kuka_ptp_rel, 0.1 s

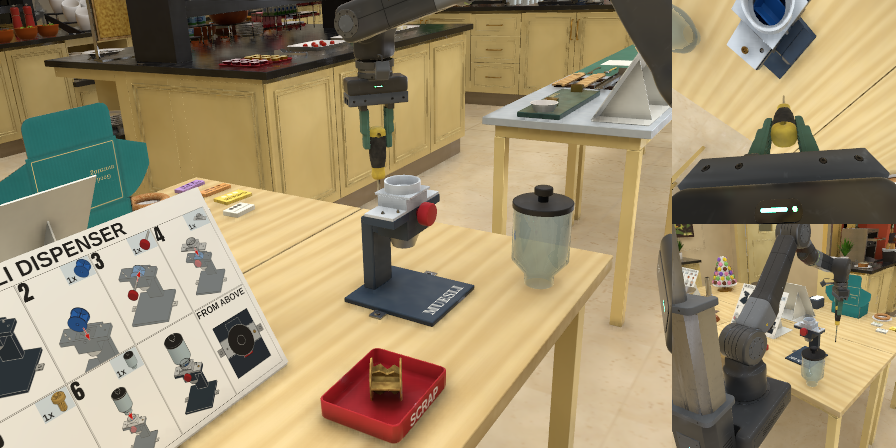R joints 9 49 58 0 73 -131, 667 -163 1012, 1 0 -100, 85 53 0, 31. Torso joints 489. Base. Camera 281 1008 1325, 35 -86 -36, -93 -36 -6

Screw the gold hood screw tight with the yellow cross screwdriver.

PTP_REL {A1 0.28, A2 -2.50, A3 0.16, A4 0.02, A5 2.30, A6 -1.59}
GRIP(0.4)
